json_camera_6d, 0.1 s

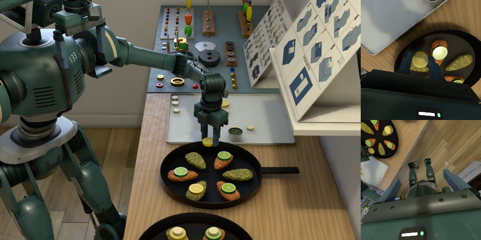R -244 -163 1279, 1 85 53, -66 40 -64, 110. L 98 63 1674, 0 85 53, 68 39 -62, 41. Base. Camera 1014, -1 -85 -53
{"right": {"position": [-0.244, -0.163, 1.279], "rotation": [0.751, 0.345, -0.562, -0.660, 0.401, -0.635], "gripper": 0.110}, "left": {"position": [0.098, 0.063, 1.674], "rotation": [0.733, -0.363, 0.575, 0.680, 0.387, -0.623], "gripper": 0.041}, "base": [0.000, 0.000, 0.000]}

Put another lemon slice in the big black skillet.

{"right": {"position": [-0.244, -0.163, 1.279], "rotation": [0.751, 0.346, -0.562, -0.660, 0.402, -0.635], "gripper": 0.110}, "left": {"position": [0.133, 0.087, 1.641], "rotation": [0.732, -0.364, 0.575, 0.681, 0.380, -0.626], "gripper": 0.039}, "base": [0.000, 0.000, 0.000]}
